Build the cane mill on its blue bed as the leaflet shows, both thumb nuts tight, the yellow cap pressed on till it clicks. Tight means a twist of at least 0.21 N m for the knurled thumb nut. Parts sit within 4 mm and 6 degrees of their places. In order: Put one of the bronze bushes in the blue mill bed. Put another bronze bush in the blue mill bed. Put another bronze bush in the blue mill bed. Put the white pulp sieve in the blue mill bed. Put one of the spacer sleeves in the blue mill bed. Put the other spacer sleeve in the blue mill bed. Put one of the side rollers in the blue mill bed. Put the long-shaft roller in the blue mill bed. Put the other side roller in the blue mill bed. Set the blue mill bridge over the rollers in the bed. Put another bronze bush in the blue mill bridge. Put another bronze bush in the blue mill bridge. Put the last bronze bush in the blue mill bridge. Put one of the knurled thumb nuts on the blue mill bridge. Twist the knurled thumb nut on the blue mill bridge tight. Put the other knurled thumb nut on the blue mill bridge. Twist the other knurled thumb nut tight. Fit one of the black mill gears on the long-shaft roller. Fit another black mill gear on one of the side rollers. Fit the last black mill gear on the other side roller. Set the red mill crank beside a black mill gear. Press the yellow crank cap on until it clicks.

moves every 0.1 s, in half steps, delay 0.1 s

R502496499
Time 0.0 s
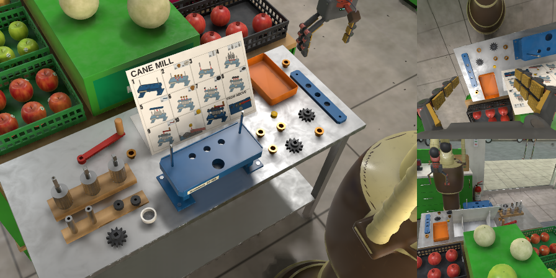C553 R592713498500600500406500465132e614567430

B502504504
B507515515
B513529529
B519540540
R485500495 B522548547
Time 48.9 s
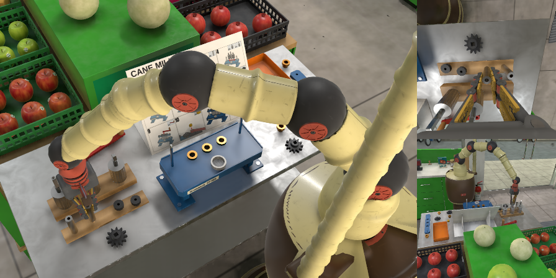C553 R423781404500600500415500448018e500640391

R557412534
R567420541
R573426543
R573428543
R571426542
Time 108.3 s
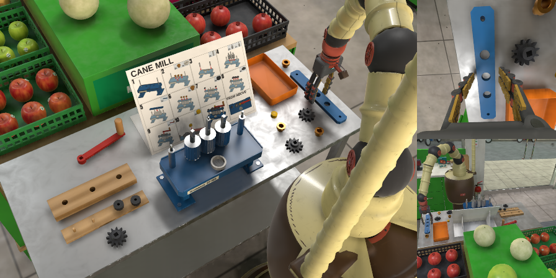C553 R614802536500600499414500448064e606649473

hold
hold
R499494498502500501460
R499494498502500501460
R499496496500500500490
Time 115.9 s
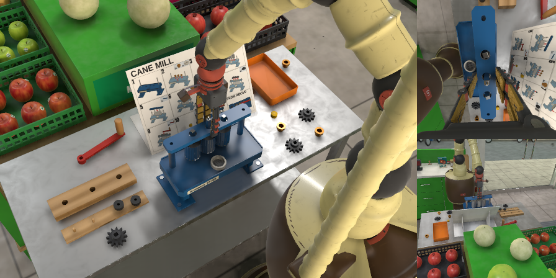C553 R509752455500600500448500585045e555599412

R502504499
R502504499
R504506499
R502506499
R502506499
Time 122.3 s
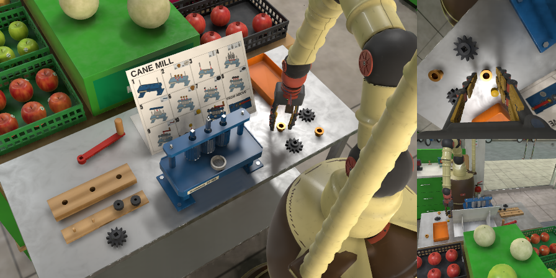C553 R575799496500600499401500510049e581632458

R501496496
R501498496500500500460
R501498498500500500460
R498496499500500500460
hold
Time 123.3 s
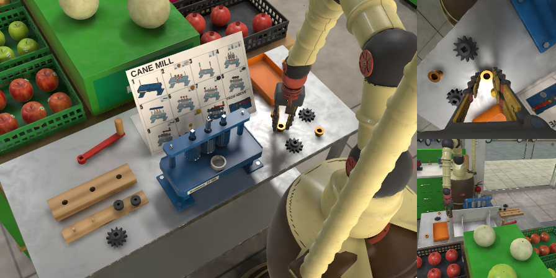C553 R575799495500600500401500510030e581632458

hold
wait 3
R499468498
R497434497
R487408494500496500500
R479402485500494500500
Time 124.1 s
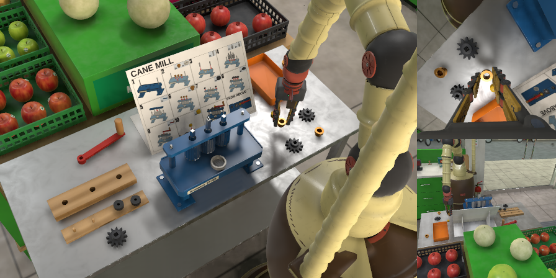C553 R574790495500600500401500510030e581627455

R468400480500490500500
R461402476498486499500
R456406472498484499500
R454406474498484499500
R452408471498484499500
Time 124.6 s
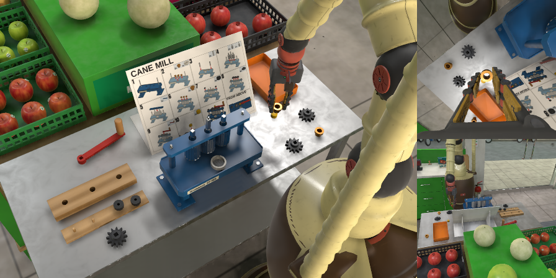C553 R565765489500600501400500498030e579608438

R450408471498484501500
R446416465498482501500
R438424463499478502500
R429434458498476501500
R424440454498474501500
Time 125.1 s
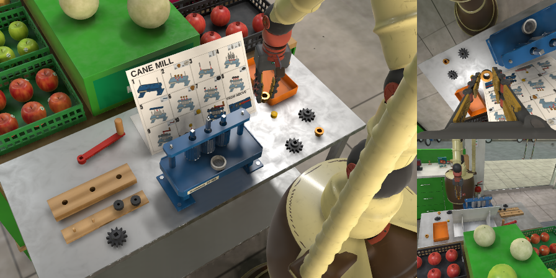C553 R550743481500600501402500481030e577595419

R419454451498472501500
R415464448499470502500
R415478448499470502500
R419490451499472502500
R438504463498478501500
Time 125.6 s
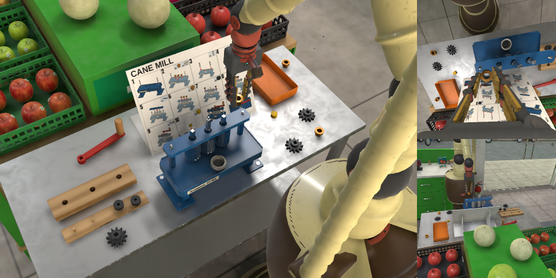C553 R528734467501600501410501456030e572591408

R461514476498486501500
R484524489
R495526494499498502500
R501516496
R501504498
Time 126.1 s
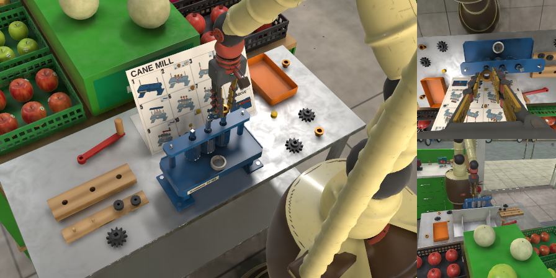C553 R520740463501600500415500448030e566593409

hold
hold
hold
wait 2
R506496500
hold
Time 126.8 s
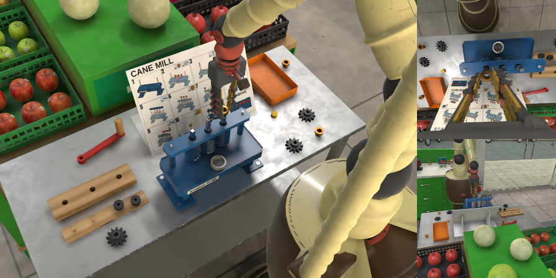C553 R520740463500600500415500448030e566594410

R506496500
hold
hold
hold
R502498499
R502500499
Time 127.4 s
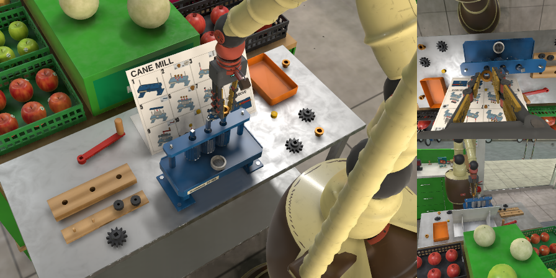C553 R520740463500600500415500448030e566593410

R502502499
R504504499
R504506499
R502508499
R502508499
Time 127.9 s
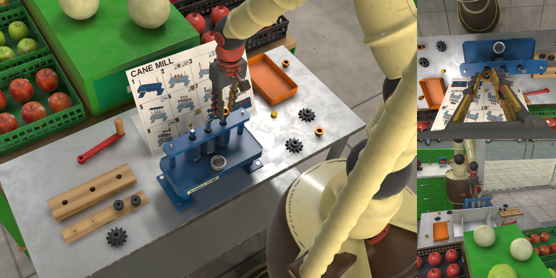C553 R520742463500600500415500448030e565594410

R502508499
R504508499
R504508499
R502506499
R502506499
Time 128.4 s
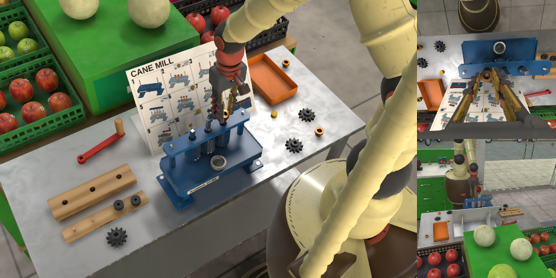C553 R520745463500600500415500448030e564595412

R502506501
R502506501
R502506501
R502508499
R502508499
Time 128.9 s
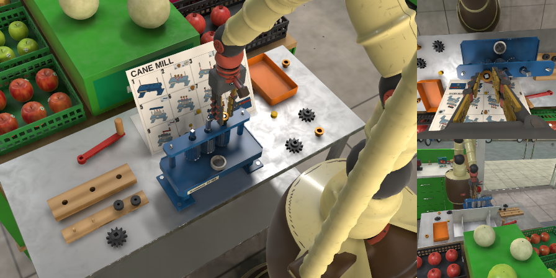C553 R520748463500600500415500448030e563597413

R504508499
R504506499
R502508499
R502508499
R502512499
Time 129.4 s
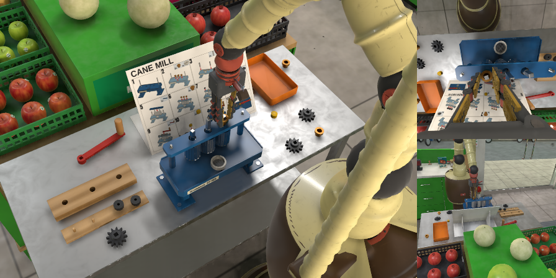C553 R520750463501600500415501448030e562598415

R502516499
R504496499
hold
hold
hold
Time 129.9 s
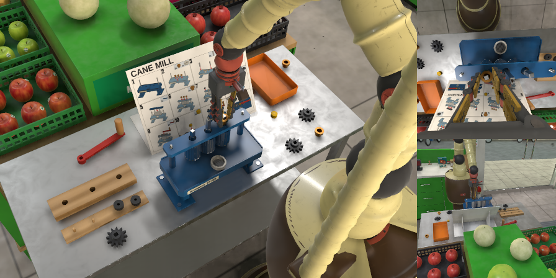C553 R520750463500600500415500448030e562598415

hold
R502496499
hold
R505496497
hold
R502498501
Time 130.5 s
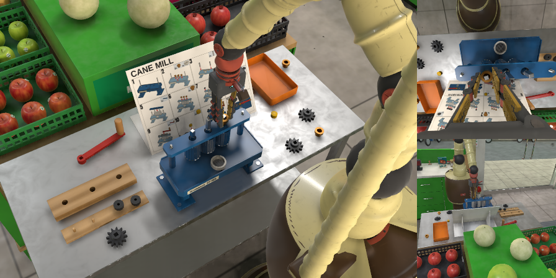C553 R520750463500600500415500448030e562598414

R501498502
R504498501
R504498499
R501498496
hold
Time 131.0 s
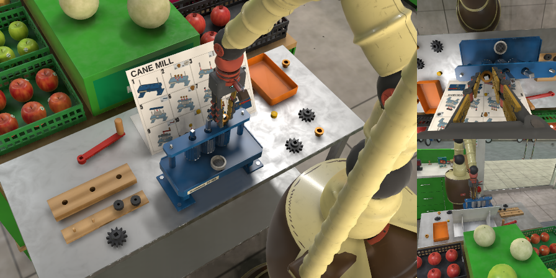C553 R520751463500600500415500448030e562598415

R502500499
R504502499
R504504499
R504506499
R504508499
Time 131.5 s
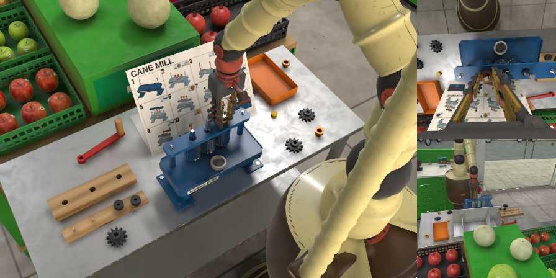C553 R520752463500600500415500448030e561599415

R504504499
R504500499
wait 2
R502498499500498500514
hold
R502496499500500500500
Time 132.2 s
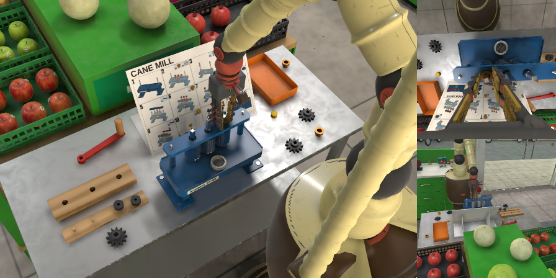C553 R520753463500600500415500448030e561599416

hold
R502496501
hold
hold
hold
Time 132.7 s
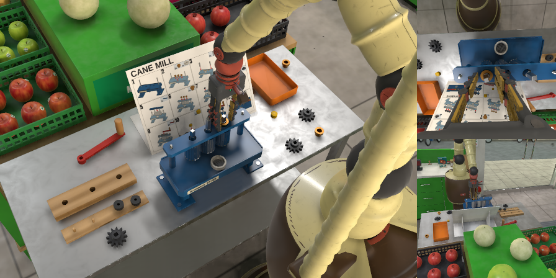C553 R520753463500600500415500448044e560599416

hold
hold
R504464499
R506430500
R519408506
R543414511
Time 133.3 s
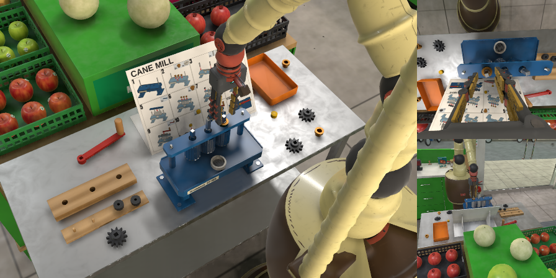C553 R521744463500600500415500448044e564596412

R571446521
R595486531500500500503
R605518533
R603532533
R600542530
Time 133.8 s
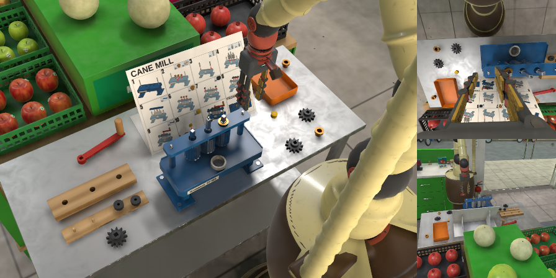C553 R542738470499600500415499447046e576590408

R598548527
R596552527
R594556528
R590562527
R588566526
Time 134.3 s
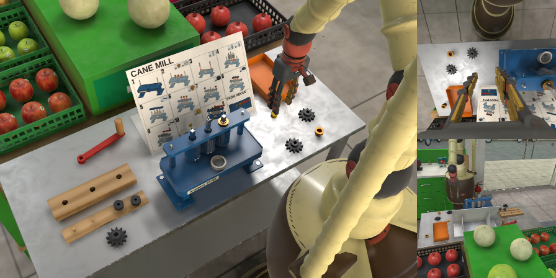C553 R567752478499600500415499447047e582596419

R587568524
R585566523
R585568523
R585568523
R585568523
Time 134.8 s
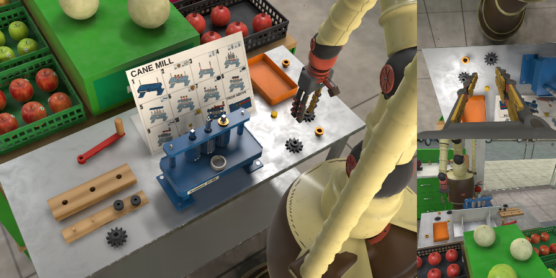C553 R589770485499600500415499447047e591607436

R583566523
R571562519
R555556512
R532550505
R512542502
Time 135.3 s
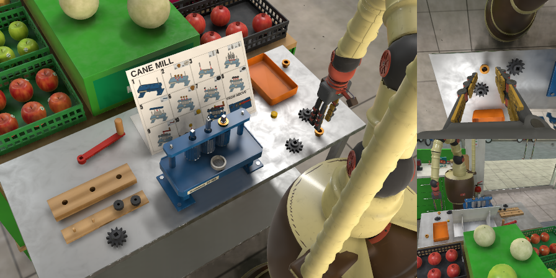C553 R608788491499600499415499448047e603621450

R504524499
R501506498
R501498498
hold
hold
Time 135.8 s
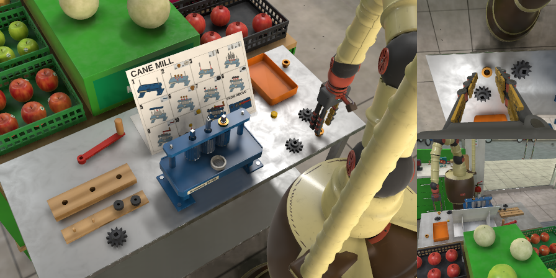C553 R609792491500600500415500448047e604626453

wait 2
R499498496
R497498495
R497496495
hold
R499496498
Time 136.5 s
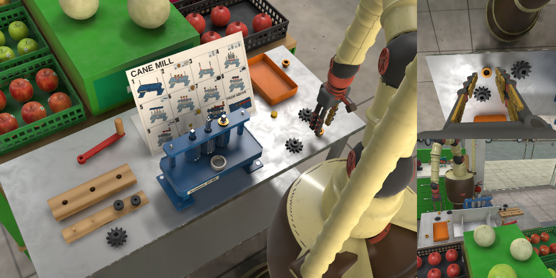C553 R608793491500600500415500448047e604626453

hold
R499500498
R499510498
R499522498
R501526498
R501522498
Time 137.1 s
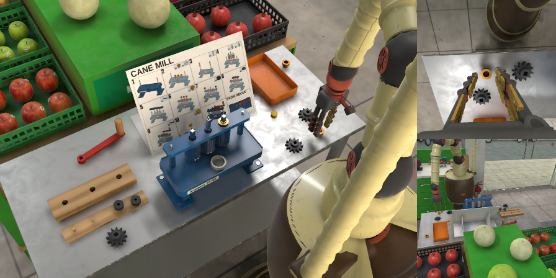C553 R608796491500600500415500448047e604628455

R499512496
hold
hold
R500496500500500500460
R500496500500500500460
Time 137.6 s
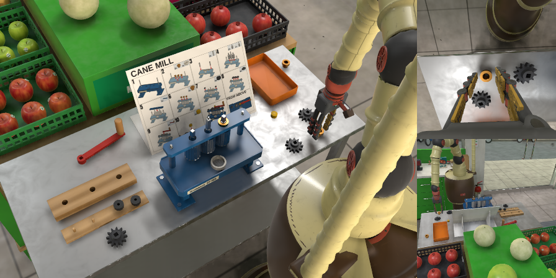C553 R608799491500600500415500448047e604631456

R501496498500500500460
hold
hold
hold
hold
R498498499500500500460
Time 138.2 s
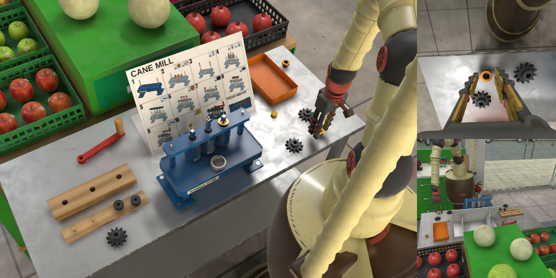C553 R608799491500600500415500448038e604631456

R500498500500500500466
R501498498
hold
hold
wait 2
R497472497
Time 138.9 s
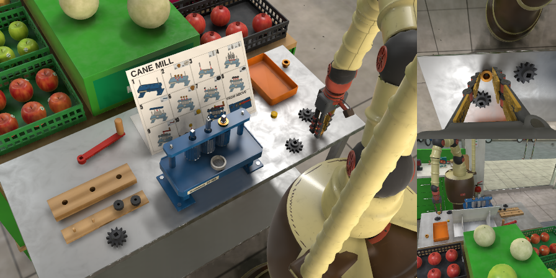C553 R608799491500600500415500448030e604631456

R491448495
R478430491
R460430482
R442428478
R430430475
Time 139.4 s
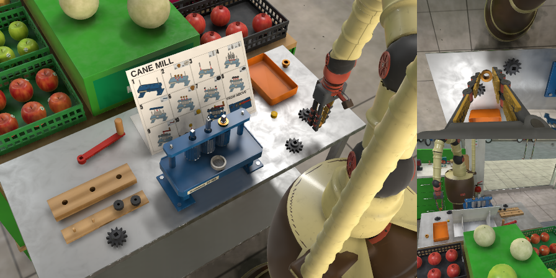C553 R602785488500600500415500448030e600621449

R426430474
R425428471
R425428471
R427428472
R427428472
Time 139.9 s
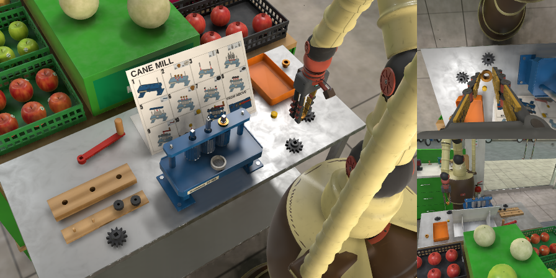C553 R582766482501600501415501448030e589606434

R425428471
R423430473
R421434472
R419438472
R417440469
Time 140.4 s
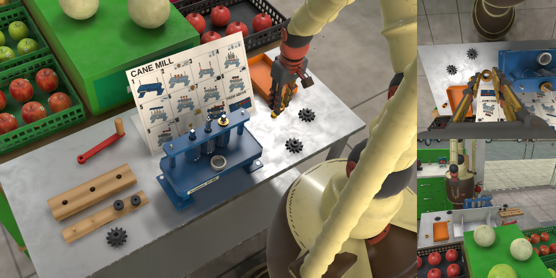C553 R561748474501600501415501448030e581595418

R415444468
R414448468
R411452469
R409456469
R408464466
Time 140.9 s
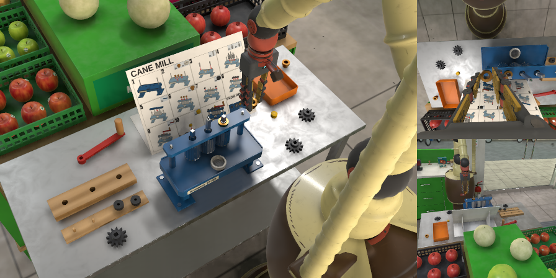C553 R538735466501600501415501448030e577590406

R406470466
R406478466
R409486469
R430500475
R453512482
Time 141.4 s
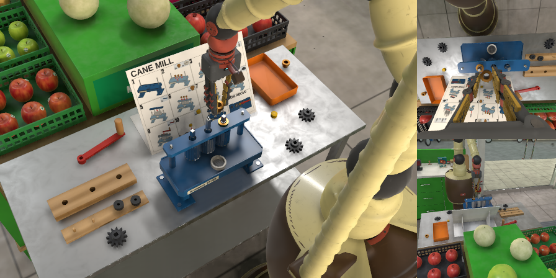C553 R513729457501600500415501447030e569589403

R478522491
R492524498
R501516498
R502506499
hold
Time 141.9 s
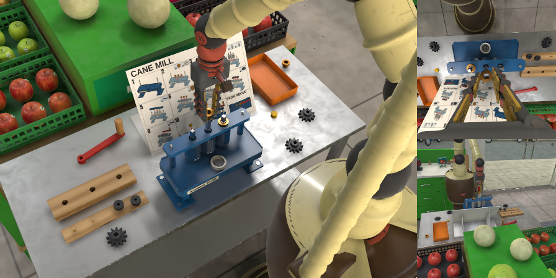C553 R508735455500600500415500448030e563592405

hold
hold
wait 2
R504496501
R506496502
hold
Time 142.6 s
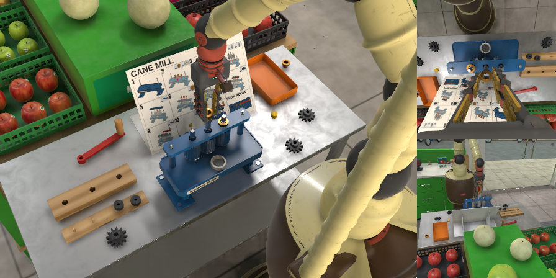C553 R508735455500600500415500448030e563592405

R504496499
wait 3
R504500499
R504502499
R502506499
R502506499
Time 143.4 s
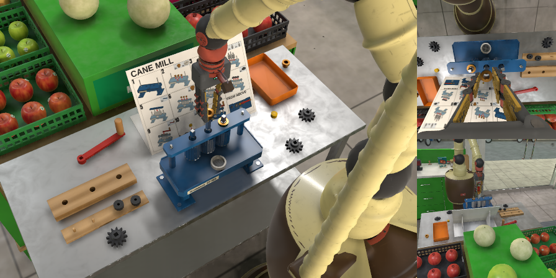C553 R509736455500600500415500448030e563592405

R502506499
R504506499
R504508499
R504508499
R502508499
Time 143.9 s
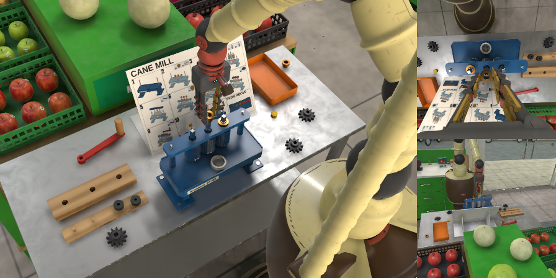C553 R509738455500600500415500448030e562593406

R502508499
R502508499
R502506499
R502506499
R504508501
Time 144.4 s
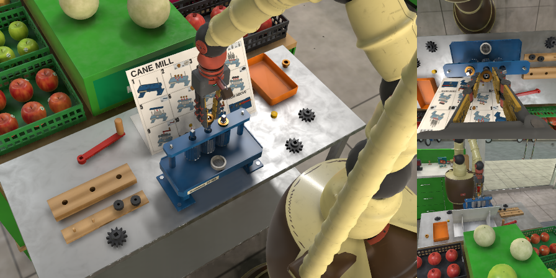C553 R509742455500600500415500448030e560595408

R504508501
R502506499
R502506499
R504508499
R504508499
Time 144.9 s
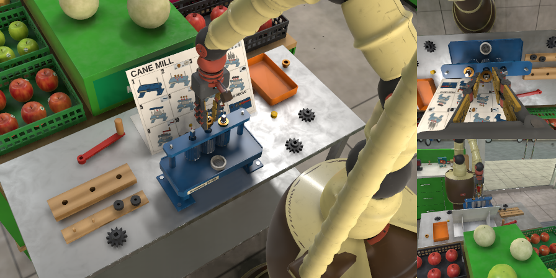C553 R509744455500600500415500448030e559596409

R502508499
R502508499
R504508499
R504506499
R502506499
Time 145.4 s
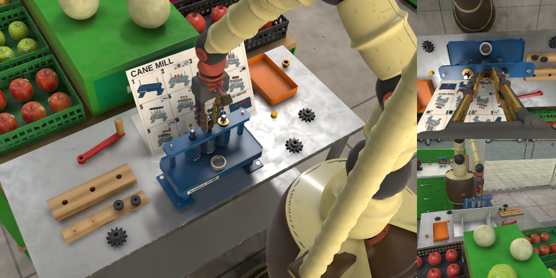C553 R509748455500600500415500448030e558597410

R502508499
R502508501
R502506501
R502506499
R502508499
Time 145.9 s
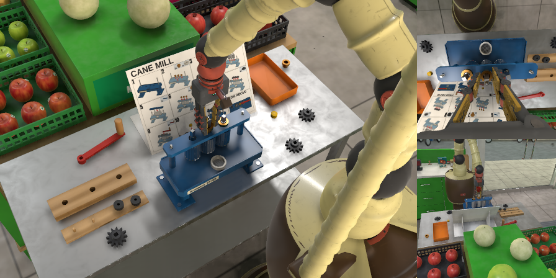C553 R509750455500600500415500448030e556599412

R502508499
R502508499
R502504499500500500514
hold
hold
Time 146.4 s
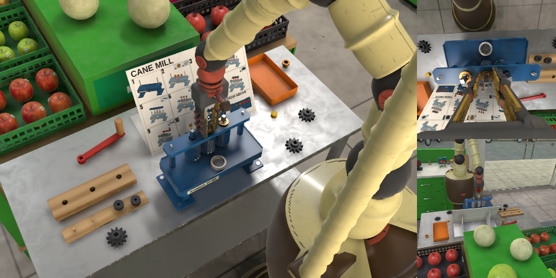C553 R509753455500600500415500448030e555600413

hold
hold
hold
hold
hold
R502466501
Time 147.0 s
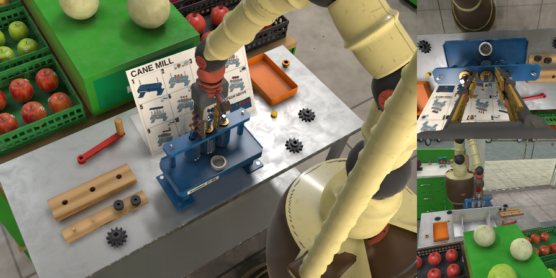C553 R509753455500600500415500448044e555600413

R504434501
R512412514
R525412528
R540436556
R552466576
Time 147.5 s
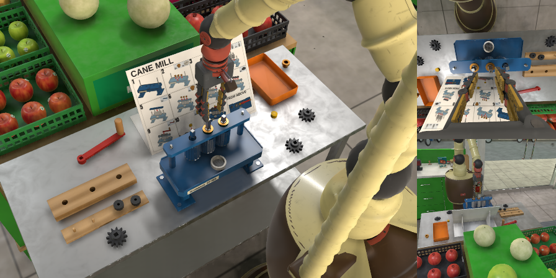C553 R512735460499600500415499447044e563593407

R559490589
R562502592501502498503
R564510588
R564514586502500499500
R564518586
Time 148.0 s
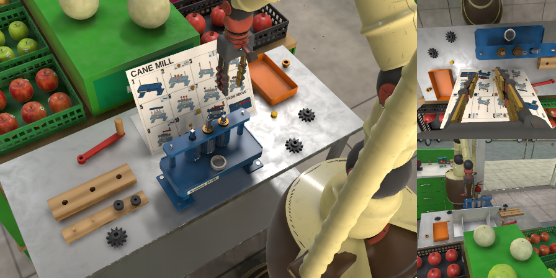C553 R525734481500600499414499448044e568594417

R562520585
R562520587
R562520587
R562520587
R562522587
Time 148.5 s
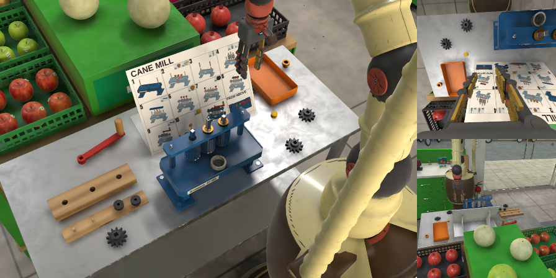C553 R543741507500600499415499448047e571601432

R562524585
R562524585
R560526585
R559532582
R556540579
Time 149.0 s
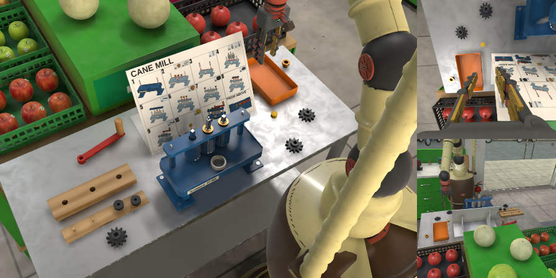C553 R558748530500600499415499448047e577612449

R554546577
R551554574
R550560569
R548560569
R548560569
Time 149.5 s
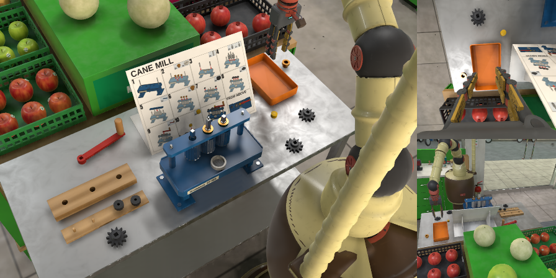C553 R572762551500600499415499448047e582629465

R548562569
R548562569
R549562567
R546560564
R537556551
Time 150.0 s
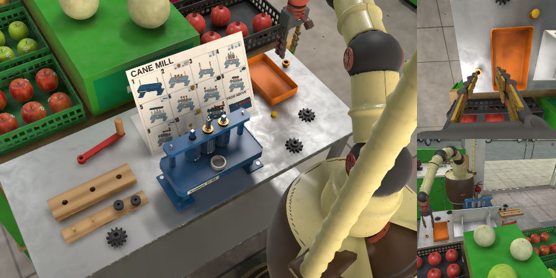C553 R585779570500600499415499448047e589653479

R524552532
R512546514
R505538504
R502522501
hold
